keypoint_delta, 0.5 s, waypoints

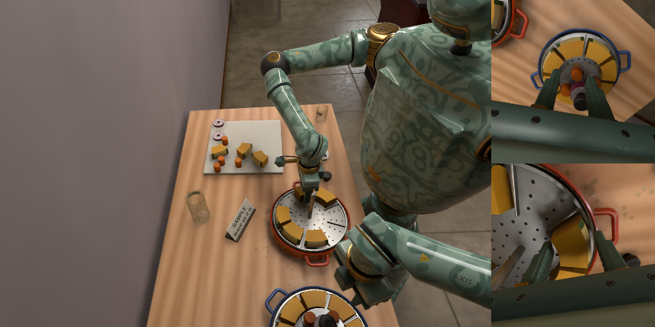R 139 791 574, 0 100 0, -4 0 100, 58. L 172 640 213, 0 100 0, 32 0 -95, 36. Base. Camera 867, -5 75 67, 100 7 0

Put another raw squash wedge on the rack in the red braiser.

R475457520502499504497499495 L500500500 B500500500
